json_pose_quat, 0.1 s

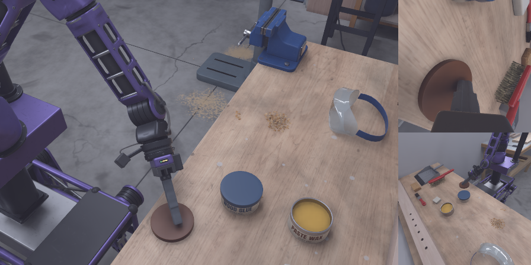R 553 15 27, 56 -49 -66, 50 -43 75, 0. Camera 807 -361 746, -33 62 -71, 88 47 0
{"arm": {"position": [0.553, 0.015, 0.027], "rotation": [0.373, 0.829, 0.380, 0.170], "gripper": 0.000}}

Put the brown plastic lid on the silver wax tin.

{"arm": {"position": [0.522, 0.019, 0.024], "rotation": [0.370, 0.831, 0.381, 0.166]}}
